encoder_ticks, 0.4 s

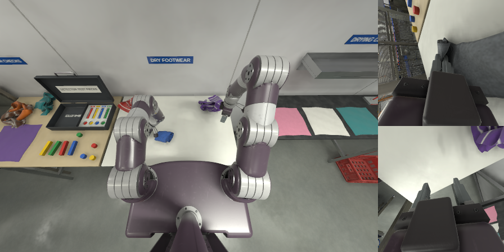R joints 5 50 -12 113 0 28 -75, 471 -227 1013, 1 0 -100, 94 -35 1, 60. L joints 1 70 28 66 124 -66 -101, 389 366 886, -39 75 -53, 32 -43 -84, 7. Torso joints 832. Base. Head 0 60. Camera 11 -1 1691, 50 0 -87, 0 -100 0
2108,2622,1909,3337,2048,2363,1194,60,2064,2840,2364,2797,3456,1296,895,7,832,0,0,2048,2048,2731

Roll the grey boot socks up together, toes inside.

2108,2624,1909,3335,2048,2365,1195,60,2067,2833,2367,2803,3452,1298,896,29,832,0,0,2048,2048,2731
